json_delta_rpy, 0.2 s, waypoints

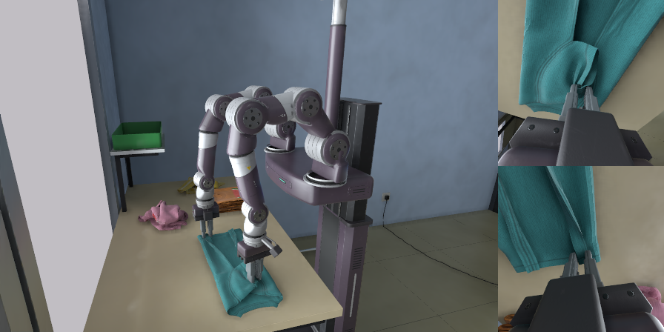R 396 -93 27, -1 -1 -100, 100 8 -1, 16. L 295 216 33, 0 0 -100, -97 -26 0, 16. Base. Camera 531 972 639, -26 -92 -30, -96 28 0

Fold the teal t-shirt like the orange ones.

{"right": {"position": {"x": -9.9, "y": 0.1, "z": 0.3}, "rotation": {"roll": 0.0, "pitch": 0.0, "yaw": 0.1}}, "left": {"position": {"x": -10.4, "y": -0.8, "z": 0.4}, "rotation": {"roll": -0.1, "pitch": -0.2, "yaw": 0.0}}, "base": {"forward": 0.2, "left": 0.0, "turn_left": 0.0}}
